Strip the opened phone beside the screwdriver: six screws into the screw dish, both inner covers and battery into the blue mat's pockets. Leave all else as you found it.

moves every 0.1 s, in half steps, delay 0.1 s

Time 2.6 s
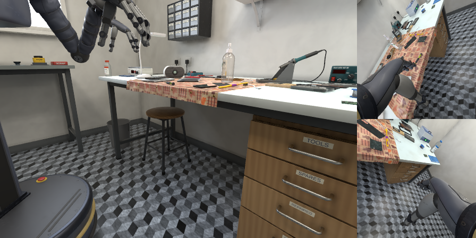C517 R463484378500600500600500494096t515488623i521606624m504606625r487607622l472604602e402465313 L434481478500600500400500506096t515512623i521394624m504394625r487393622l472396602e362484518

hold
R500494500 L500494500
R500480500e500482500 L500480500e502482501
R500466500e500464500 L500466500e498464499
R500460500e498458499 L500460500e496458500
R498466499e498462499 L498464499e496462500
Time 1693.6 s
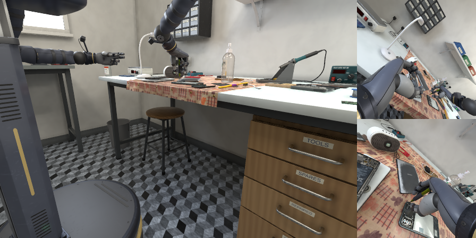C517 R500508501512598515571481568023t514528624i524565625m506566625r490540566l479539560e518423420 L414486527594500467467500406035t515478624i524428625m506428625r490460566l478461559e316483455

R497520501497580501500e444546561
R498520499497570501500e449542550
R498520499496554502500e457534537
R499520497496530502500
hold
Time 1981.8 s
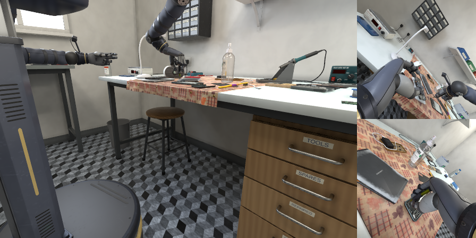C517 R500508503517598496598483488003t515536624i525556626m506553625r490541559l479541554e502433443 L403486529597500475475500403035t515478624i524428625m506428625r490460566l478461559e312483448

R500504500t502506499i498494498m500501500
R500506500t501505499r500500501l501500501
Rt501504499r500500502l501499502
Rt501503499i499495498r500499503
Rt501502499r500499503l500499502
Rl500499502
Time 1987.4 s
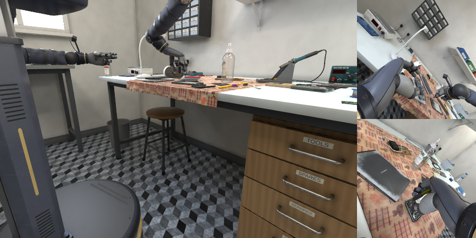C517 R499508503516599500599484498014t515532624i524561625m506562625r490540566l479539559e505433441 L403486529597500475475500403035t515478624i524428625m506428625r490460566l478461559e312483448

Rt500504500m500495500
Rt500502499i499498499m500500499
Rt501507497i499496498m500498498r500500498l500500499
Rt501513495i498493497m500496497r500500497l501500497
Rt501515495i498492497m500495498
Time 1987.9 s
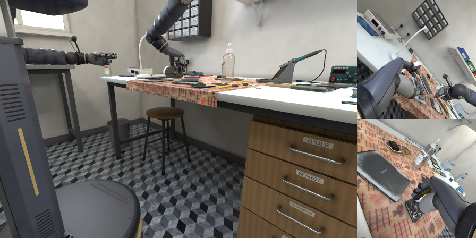C517 R500508503516599500599484498007t515536624i524558625m506557624r490540566l479539559e505433441 L403486529597500475475500403035t515478624i524428625m506428625r490460566l478461559e312483448

R502516497i498491497m500495498r500500497
R501512498r500500497l500500497
R501508498i499490497
R501504498r500500497
R501500498r500500497l500501498
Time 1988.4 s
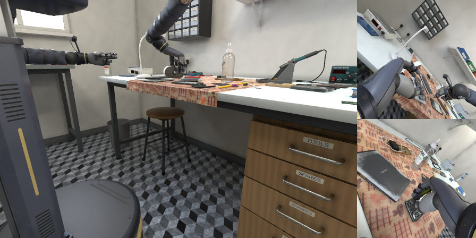C517 R499508503516599499599484498004t515538624i524558625m506556623r491540561l479539555e505433441 L403486529597500475475500403035t515478624i524428625m506428625r490460566l478461559e312483448

R500498500t502514495m500495499e501490503
R500496500
R500496500t501509497i498492497m500498500r499501498l500501498
hold
Rl500501499
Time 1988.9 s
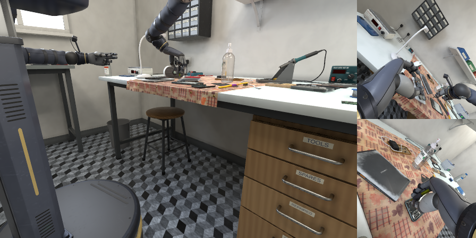C517 R499507503515599499599485498003t515538624i525557626m506554624r491540558l479540552e505432441 L403486529597500475475500403035t515478624i524428625m506428625r490460566l478461559e312483448

Rt502510497r500502499l500501499
hold
hold
hold
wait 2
R499502502502494501500
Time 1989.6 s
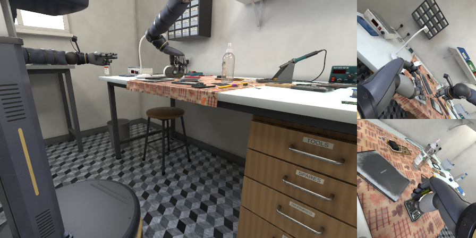C517 R499507503515599499599485498003t515538624i525557626m506554624r490542556l478542550e505432441 L403486529597500475475500403035t515478624i524428625m506428625r490460566l478461559e312483448

R498504503502490504500
R499502502502492504500
hold
hold
hold
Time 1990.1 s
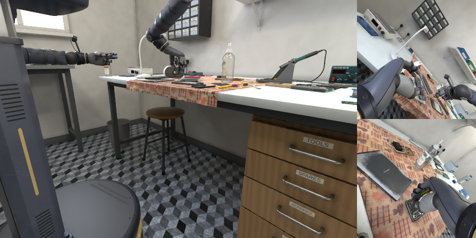C517 R499508503513599501599487503003t515538624i525557626m506554624r490542556l478542550e507431440 L403486529597500475475500403035t515478624i524428625m506428625r490460566l478461559e312483448

hold
Ri497491497m500498499r500501500
hold
hold
hold
hold
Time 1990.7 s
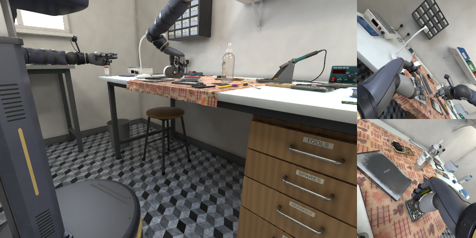C517 R499508503513599501599487503003t515538624i524558626m506554624r490543556l478542550e507431440 L403486529597500475475500403035t515478624i524428625m506428625r490460566l478461559e312483448

R502500497
R505500496
hold
hold
R501502498
R501504498
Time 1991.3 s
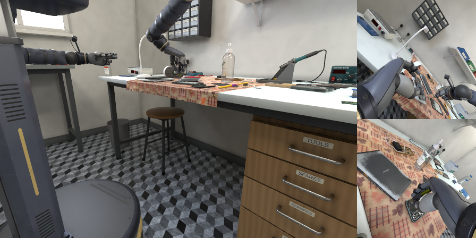C517 R500508503513599501599487503003t515538624i524558626m506554624r490543556l478542550e507431439 L403486529597500475475500403035t515478624i524428625m506428625r490460566l478461559e312483448

R500504500
Rt503510497
Rt503512496m500497498
Rt503513495i498490496
Rt503514495i498489496m499496498
Rt503515495
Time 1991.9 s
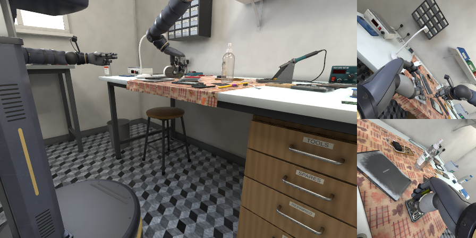C517 R500508503513599501599487503003t515538624i524557626m506553623r490543556l478542550e507431439 L403486529597500475475500403035t515478624i524428625m506428625r490460566l478461559e312483448

hold
Rt503515495i497489496
hold
Rt503513495m501499499
Rt503512496i498489496m501499500
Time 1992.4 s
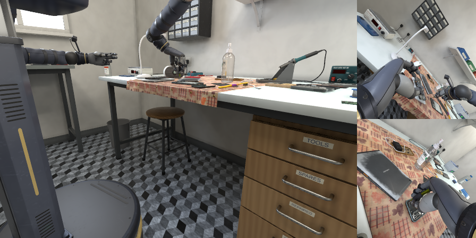C517 R500508503513599501599487503002t515538624i524557626m505552623r490543556l478542550e507431439 L403486529597500475475500403035t515478624i524428625m506428625r490460566l478461559e312483448

hold
Ri498490496
Rt502511497i497491497m500500499
Rt502509497i497492497m500501500
R500504500i498492497
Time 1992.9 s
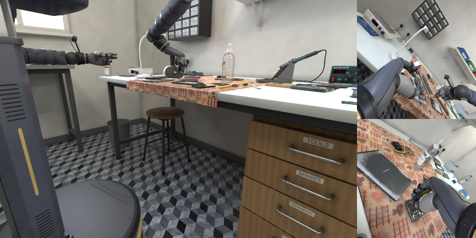C517 R500508503513599501599487503002t515538624i524558626m506552623r490543556l478542550e507431439 L403486529597500475475500403035t515478624i524428625m506428625r490460566l478461559e312483448

hold
Ri498491496
Rt502511496i497490496
Rt502512496m500499500
Rt502514495i497488496m500498499
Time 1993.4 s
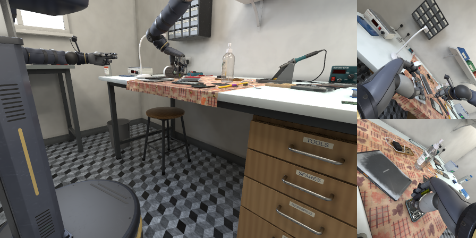C517 R500508503513599501599487503002t515538624i524558626m506553623r490543556l478542550e507432439 L403486529597500475475500403035t515478624i524428625m506428625r490460566l478461559e312483448

Rt503515495
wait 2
Rt503513496i498489496m500499500
Rt502511496i498490496
Rt502510497i498491497m500500501
Rt502509497m500501500
Rt502508497i498492497
R501502498t502507498m500502501
R503500499
R503500499t502510497i498490496m500500501
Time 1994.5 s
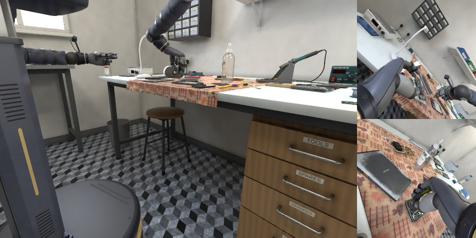C517 R499508503513599501599487503003t515538624i524558626m506553623r490543556l478542550e507431439 L403486529597500475475500403035t515478624i524428625m506428625r490460566l478461559e312483448

R504500498t502509497
Rt502507498i498492497m500501500
Ri498493498
R501502498t501506498m500502500l500500501
R501506498i498492497
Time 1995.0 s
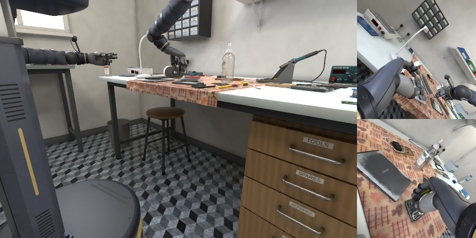C517 R500508503513599501599487503003t515537624i524558626m506553623r490543556l478542550e508431439 L403486529597500475475500403035t515478624i524428625m506428625r490460566l478461559e312483448

Rt501507498
R500506500t502509497i498491496m500500501
Rt502513495i498489496m500498499
Rt503516495i498488496m500496499
hold
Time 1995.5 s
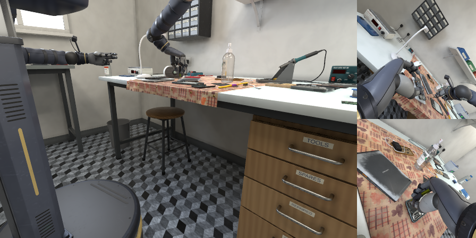C517 R500508503513599501599487503003t515537624i524557626m506553624r490543556l478542551e508432439 L403486529597500475475500403035t515478624i524428625m506428625r490460566l478461559e312483448

hold
Rt502513496i497490496m500499499
Rt502509497i498492497m500501500
Rt502506498i498493497m500502500
Rt502505499i498494498m501502501
Rr500500501
Rt502508497i498491497m501500500
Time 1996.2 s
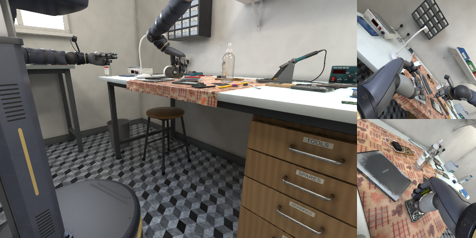C517 R500508503513599501599487503003t515537624i524558626m506554624r490543556l478542551e508432439 L403486529597500475475500403035t515478624i524428625m506428625r490460566l478461559e312483448

Rt502508497i499492497r499500500
R501502498t501506498m500501500
R501500498t502508498i498492497m499500500
Rt502511496i497490496m499498499
R503500499
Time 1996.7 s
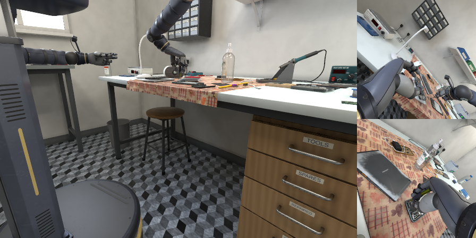C517 R500508502513599501599487503003t515537624i525557626m506554624r489543557l478542551e508431439 L403486529597500475475500403035t515478624i524428625m506428625r490460566l478461559e312483448

Rt502508497i498492497m501500500r500500499
Rt502509497
R500502500t502510497i498491497
R500506500t502511497m500499500
hold
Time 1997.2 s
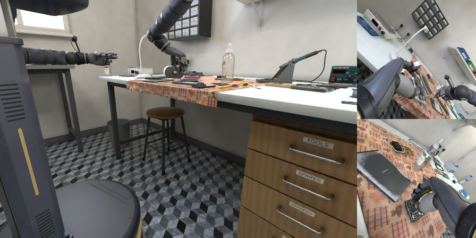C517 R501508502513599501599487503003t515537624i525557626m506554624r489543556l478542551e508431438 L403486529597500475475500403035t515478624i524428625m506428625r490460566l478461559e312483448

Rt503512496i497490496m499498499
Rt503513496
Rt503512496
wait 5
R501502498
R501500498
hold
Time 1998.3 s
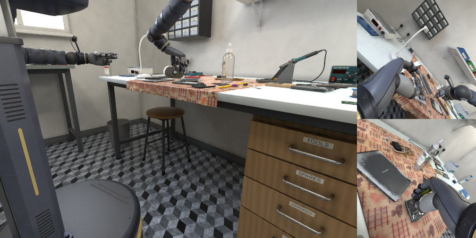C517 R500508502513599501599487503002t515537624i524557626m505553623r490543556l478542551e508432438 L403486529597500475475500403035t515478624i524428625m506428625r490460566l478461559e312483448

R503500499
Rt502508498i498492497m501501501l500500499
hold
R500502500
R500506500t502507498l501500500
Rt502506498i499493498m500501500
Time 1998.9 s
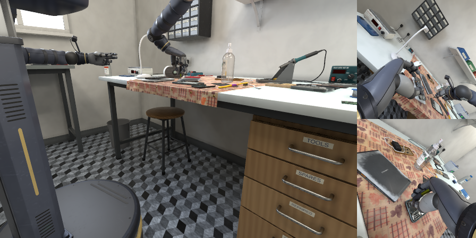C517 R501508502513599501599487503003t515537624i524557626m506554624r490543556l478542550e508431438 L403486529597500475475500403035t515478624i524428625m506428625r490460566l478461559e312483448

Rl501500501
Rt502507498r500500501
R500506500t502508498i498492497
Rt502509497i498491497m500499500
Rr500500499
hold
Rt502508498i497492497
hold
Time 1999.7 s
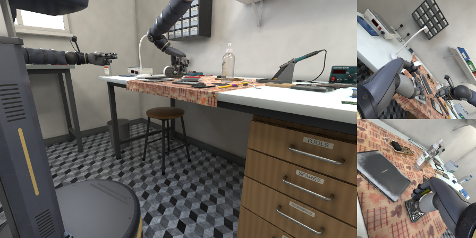C517 R501508502513599501599486503003t515537624i525556626m506553624r490543556l478542551e508432438 L403486529597500475475500403035t515478624i524428625m506428625r490460566l478461559e312483448

Rm500501500
Ri498493497
Rt502507498i499493497
hold
Rt503509497i498491497m500499500
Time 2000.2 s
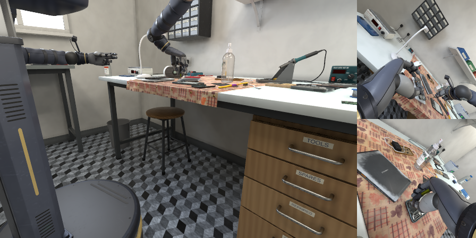C517 R501508502513599501599486503003t515537624i524557626m506554624r490543556l478542551e508432438 L403486529597500475475500403035t515478624i524428625m506428625r490460566l478461559e312483448

R500502500t503511497
R500500500t503511496i498490496
R503500499i498490496
Rt503509497i498491497
Rt502506498i498493497m500501500
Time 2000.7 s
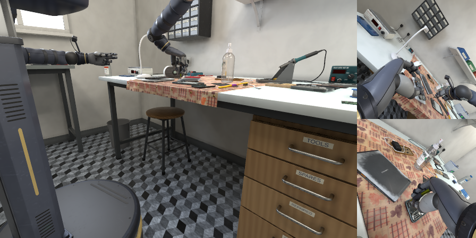C517 R501508502513599501599487503003t515537624i524557626m506553624r490543556l478542551e508432438 L403486529597500475475500403035t515478624i524428625m506428625r490460566l478461559e312483448

Rt502507498i498492497
R501502498
R501506498t502509497m500499500
R500506500t502510497i498491497
Rt503512496i498490496m500498499
Rt503514496i497489496m500498499
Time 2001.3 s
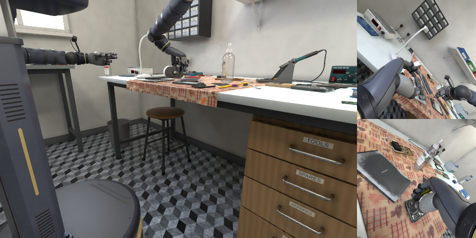C517 R501508502513599501599487503003t515537624i524557626m506553624r490543556l478542551e508432438 L403486529597500475475500403035t515478624i524428625m506428625r490460566l478461559e312483448

Rt503515495m500497499
Rm500498499
Rt503513496i498490496
Rt503510497i498491497m500499500
hold
Rt503509497m501500500
Rt502508498i498492497
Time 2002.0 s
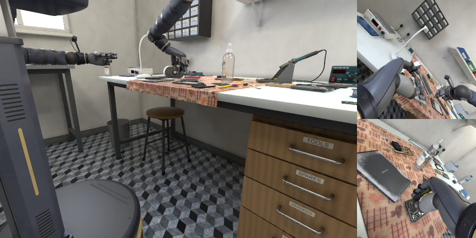C517 R501508502513599501599487503003t515537624i524557626m506553624r490543556l478542551e508432438 L403486529597500475475500403035t515478624i524428625m506428625r490460566l478461559e312483448

Rt502507498m500501500
Rt502506498i498493497
hold
Rt502507498
R501502498t502511497i498491497m500499500
R501500498t503515495i498489496m500497498
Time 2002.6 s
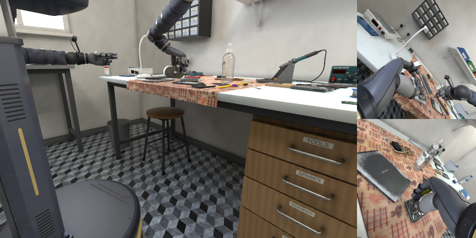C517 R501508502513599501599487503004t515537624i524557626m506554624r490543556l478542551e508432438 L403486529597500475475500403035t515478624i524428625m506428625r490460566l478461559e312483448

R501500498
R503500499t503513495
Rt502508497i498492497m500501500l500500499
Rt502507498i498491497m500501501
R500502500t502508498
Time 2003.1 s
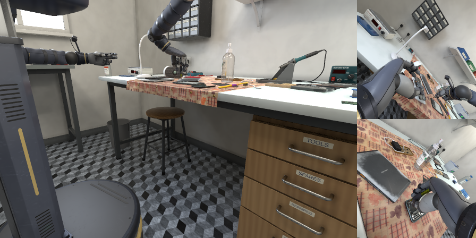C517 R501508502513599501599487503003t515537624i524557626m506553623r490543556l478542551e508432438 L403486529597500475475500403035t515478624i524428625m506428625r490460566l478461559e312483448

R500506500t502510497m500499500
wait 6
R500502500t503508498
R501500498
R501500498
Ri497492497m500501500
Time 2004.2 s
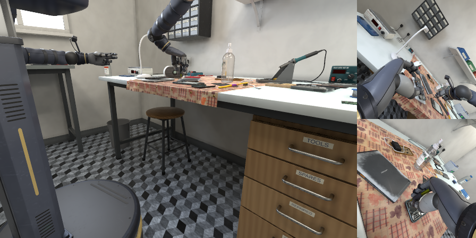C517 R501508502513599501599487503003t515537624i525557626m506553624r490543556l478542550e508432438 L403486529597500475475500403035t515478624i524428625m506428625r490460566l478461559e312483448

R501500498t501505499i498494498m501502501l501500501
Ri498495498r500500502l501500502
R500504500r500499502l501499502
R500506500t501504498r500499502l501499502
R500506500r500499502l500499502
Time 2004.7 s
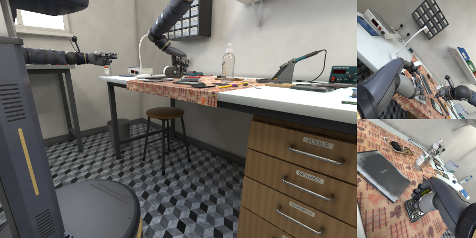C517 R502508502513599501599487503004t515537625i524557626m506554624r490542557l478541552e508432438 L403486529597500475475500403035t515478624i524428625m506428625r490460566l478461559e312483448

Rm500501500
Rt502509498i499493498m500499500
Rt502514496i498491497m499496498r500500499l501501500
Rt503517494i498489496m499494497r500501498l501501498
R501506498
Rt503513495i498490496m500496498r500501498l500501498
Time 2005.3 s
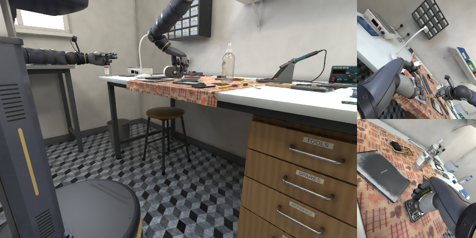C517 R501508502513599501599487503003t515537624i524557626m506554624r490542559l479541553e508432438 L403486529597500475475500403035t515478624i524428625m506428625r490460566l478461559e312483448

Rt502512496m500498499r500501498
Rm500499500
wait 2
R500502500
R500500500
R500498500t503511497i497491497
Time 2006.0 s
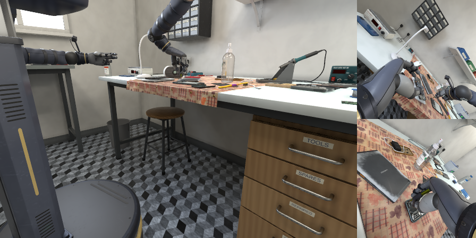C517 R501508502513599501599487503002t515537624i525557626m506552623r490543556l478542551e508432438 L403486529597500475475500403035t515478624i524428625m506428625r490460566l478461559e312483448

R500494500
Rt502507498i498493498m501501500
R498498499t502506499i498493498
Rt502505499i499493498m500502501r500499501l500499501e501492503
Rt501504499i499494498r500499502
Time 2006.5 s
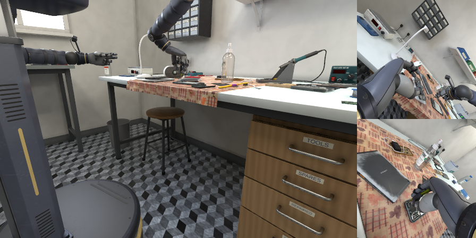C517 R501507502513599501599487503003t515537624i524558626m506553624r490543556l478542551e509432438 L403486529597500475475500403035t515478624i524428625m506428625r490460566l478461559e312483448

R500498500r500499503l501499502
Rl501499502
Rt501503499i498495498r500499502l501499502
Ri498496498m501502500r500499502l500499502
Rt501502499i499496499m501502501r500499503l500500502
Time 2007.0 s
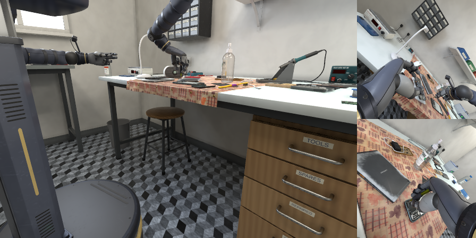C517 R501507502513599501599487503004t515537625i525557626m506554624r490542559l479540554e509431438 L403486529597500475475500403035t515478624i524428625m506428625r490460566l478461559e312483448

Rt501504499i499496499l500500502
Rt501506498i499494498m500499499r500500501
Rt501507498m500497499r500501499l501500499
Rr500501498
Rt502508498r500501497l500501498
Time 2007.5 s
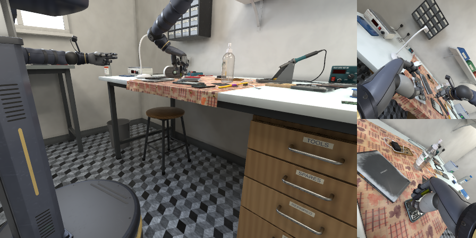C517 R501507502513599501599487503005t515536624i524557626m507556625r490541562l478540556e509431438 L403486529597500475475500403035t515478624i524428625m506428625r490460566l478461559e312483448

Rm499498499l500501498
Rt502507498r499500498
R501500503498508496500
R501502506497514493500t502506498
R500502504498510496500
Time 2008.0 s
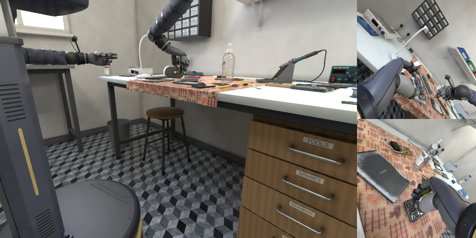C517 R502507502514599500599486500004t515537624i525557626m506555625r490542559l478541553e508431439 L403486529597500475475500403035t515478624i524428625m506428625r490460566l478461559e312483448

R500502500
R501502498t502507498
Rt502508498i498494498m500498499r500501499
Rt501509498l500500499
Rm500498499r500501498
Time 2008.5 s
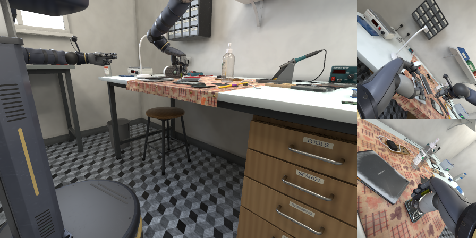C517 R502508502516599499599484496004t515537624i524557626m506555624r490542558l478541553e506432441 L403486529597500475475500403035t515478624i524428625m506428625r490460566l478461559e312483448

Rl500501499
hold
Rt502507498i499494498
Rt502506498i499495498l501500500
Rt501505498m500499499r500500501l501499501
Rt501504499i499496499r500499502l501499502
Rt501505499i499495499r500499502
Rt501508498i499494498m500498499
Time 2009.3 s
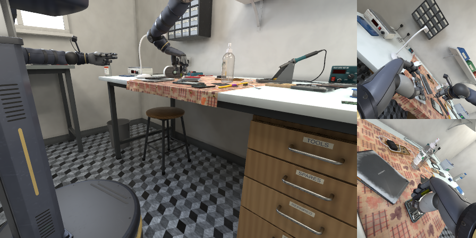C517 R502508502516599499599484496005t515537625i524557626m506555624r490542558l478541553e506432440 L403486529597500475475500403035t515478624i524428625m506428625r490460566l478461559e312483448

Rt502510497i498493498m500497499r500500499l500500499
Rr500501498
Rt501506498i499495498m500499499
Ri499495498
Rt501505499r500500501l501500501
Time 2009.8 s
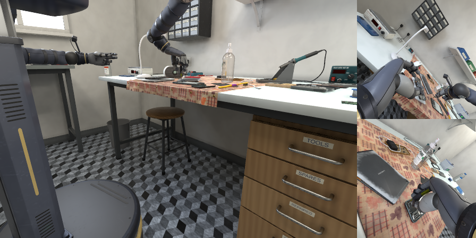C517 R502508502516599499599484496004t515537625i524557626m506554624r490542557l478541552e506432440 L403486529597500475475500403035t515478624i524428625m506428625r490460566l478461559e312483448

R500504500m500499500r500499502
R500506500t501509498i498494498m500498500r500499501
Rt502510497i498493498r500500499l500500499
Rt502509497r500501498l500501498
Rt502507498i499494498
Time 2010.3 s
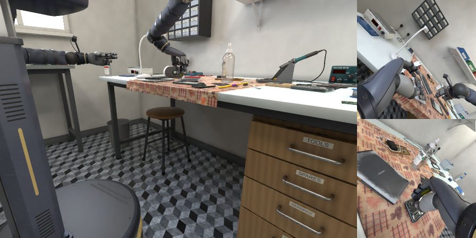C517 R501508502516599499599484496004t515537625i524557626m506555624r490542558l479541553e506432441 L403486529597500475475500403035t515478624i524428625m506428625r490460566l478461559e312483448

Rt501505498i499495498m500499499
Rt501504499r500499501l501499501
Rt501503499i499496499m500501500r500499503l501499503
Rt501507498i499494498m500499500
Rt502511497i498493498m500497499r499500500l500500501
Rr500501498l500501498
Rt502510497
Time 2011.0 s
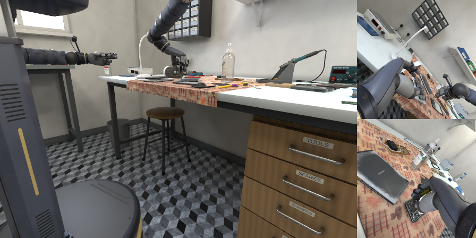C517 R502508502516599499599484496004t515537624i524557626m506555624r490542560l479541554e506432441 L403486529597500475475500403035t515478624i524428625m506428625r490460566l478461559e312483448

Rt502508497i499494498m500498499r500501498
Rt501506498m500499500
Rt501505498i499495498
Rt501507498i499494498
R501508498m500498499
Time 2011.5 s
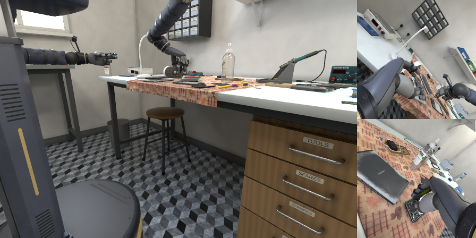C517 R502508502516599499599484496004t515537624i524557626m506554624r490543557l478541552e506432441 L403486529597500475475500403035t515478624i524428625m506428625r490460566l478461559e312483448

R501510498t502510497i498493497m500497498
Rt502511497
Rr500500499l500500499
Rt502513496i498491498m500497499
Rt502514495i498491497m500496498
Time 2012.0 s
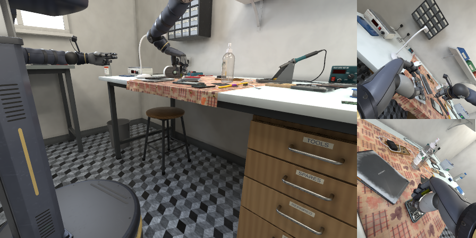C517 R502508502516599499599484496003t515537624i524557626m506554624r490543556l478542551e506432441 L403486529597500475475500403035t515478624i524428625m506428625r490460566l478461559e312483448

hold
Rt502511496i499492497m500497498
Rt502509497i499493498m500498499
hold
Rt502511497i498492497m500497499
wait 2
Rt501505499i499496499m500499500
Rt500500499i500500501m500501500
Rt500498500i500502500m500502500
Rt500497500i500503500m500503500
Rt500496500i500504499m500504500
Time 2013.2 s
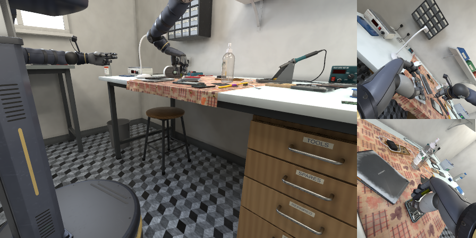C517 R502508502516599499599484496006t515536624i524558627m506555624r490543556l478541551e506432441 L403486529597500475475500403035t515478624i524428625m506428625r490460566l478461559e312483448

Rt500492500i500508500m500509501r500499502l500499501
Rt500494500r500499504l501497503
Ri499504500l501498505
Rr500499506
Rm500501500l500500502
